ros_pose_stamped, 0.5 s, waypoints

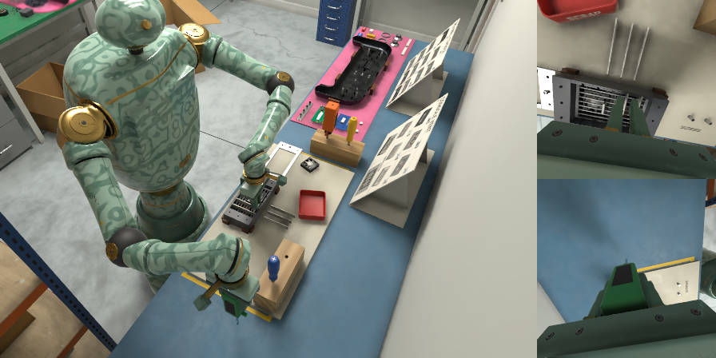R 563 -359 191, -1 0 -100, -100 1 1, 42. L 421 -1 71, 1 0 -100, 0 -100 0, 12. Base. Camera 803 -659 1057, -30 59 -75, 89 46 1
right_pose: {position: {x: 0.5630, y: -0.3585, z: 0.1910}, orientation: {x: 0.703, y: -0.711, z: -0.003, w: 0.003}}
right_gripper: {position: 0.0419}
left_pose: {position: {x: 0.4214, y: -0.0008, z: 0.0714}, orientation: {x: -1.000, y: 0.001, z: -0.006, w: 0.001}}
left_gripper: {position: 0.0119}
base: {forward: 0.0000, left: 0.0000, turn_left: 0.000}

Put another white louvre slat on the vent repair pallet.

right_pose: {position: {x: 0.5630, y: -0.3583, z: 0.1921}, orientation: {x: 0.703, y: -0.711, z: -0.003, w: 0.003}}
right_gripper: {position: 0.0315}
left_pose: {position: {x: 0.4159, y: -0.0006, z: 0.0564}, orientation: {x: -1.000, y: 0.001, z: -0.002, w: 0.001}}
base: {forward: 0.0001, left: -0.0001, turn_left: 0.000}
